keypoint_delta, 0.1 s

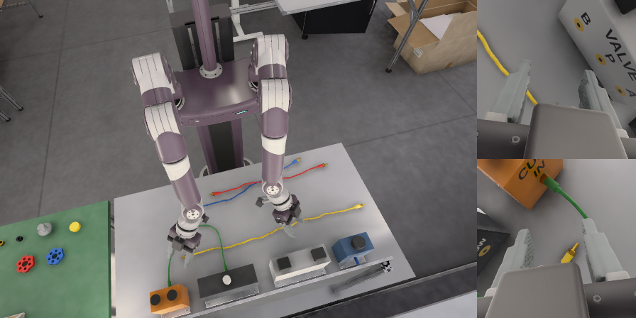R -245 957 197, -31 81 -50, -88 -4 47, 55. L 158 966 303, 40 84 -37, -51 -13 -85, 55. Base. Camera 1073, -4 85 52, 100 5 0

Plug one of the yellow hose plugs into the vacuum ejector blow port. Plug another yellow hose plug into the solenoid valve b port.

R529498507473500502482499531 L552502512534503517509498539 B500500500
